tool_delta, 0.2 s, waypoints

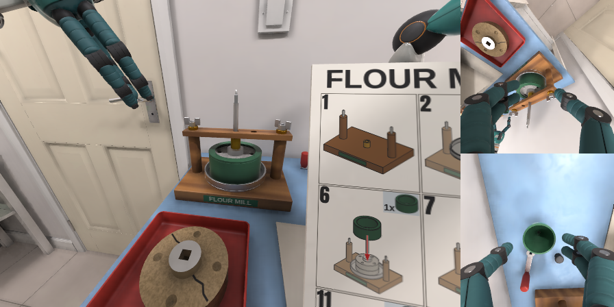R 373 144 369, 2 100 0, -15 0 -99, 78, tips 0 -48 145, 12 47 147, -12 47 147. L -154 10 260, 35 90 25, -59 0 81, 55, tips 0 36 146, 12 -36 147, -12 -36 146. Base. Head -14 24. Camera 1066, 0 41 91, 100 0 0

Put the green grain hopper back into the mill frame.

R501501508500500500501t500500500i500500500m500500500 L500500500500500500499t500500500i500500500m500500500 B500500500
